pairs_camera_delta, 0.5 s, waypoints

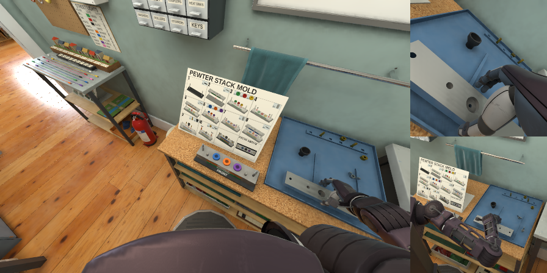R 440 211 508, -4 55 83, 47 -73 50, 62, tips 12 2 104, 20 77 106, 6 76 105, -8 34 55, -18 33 51. Base. Camera 581, 0 -57 -82

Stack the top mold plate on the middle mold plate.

position x=+0 y=+7 z=+11 thumb thumb_x=+0 thumb_y=+0 thumb_z=+0 index index_x=+0 index_y=+0 index_z=+0 middle middle_x=+0 middle_y=+0 middle_z=+0 ring ring_x=+0 ring_y=+0 ring_z=-1 little little_x=+0 little_y=+0 little_z=+0 | base forward=+0 left=+0 turn_left=+0.0
